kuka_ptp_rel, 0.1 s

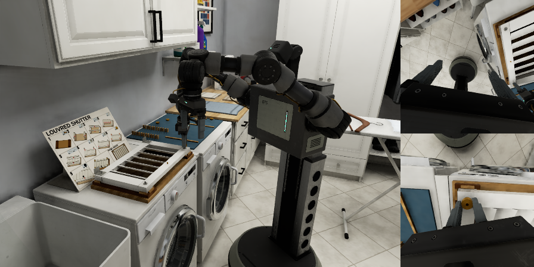R joints -46 139 31 127 -51 11 -160, 426 -343 89, 0 1 -100, 60 80 0, 25. L joints 133 -16 -147 46 -74 76 141, 606 60 336, 0 0 -100, 0 -100 0, 110. Torso joints 689. Base. Camera 1072 879 692, -48 -79 -37, -85 52 0

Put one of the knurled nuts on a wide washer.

R: PTP_REL {A1 -0.18, A2 0.01, A3 -0.05, A4 -0.12, A5 0.08, A6 -0.10, A7 -0.09}
R: GRIP(16.8)
L: PTP_REL {A1 -0.02, A2 -0.05, A3 -0.12, A4 -0.06, A5 0.09, A6 0.11, A7 0.03}
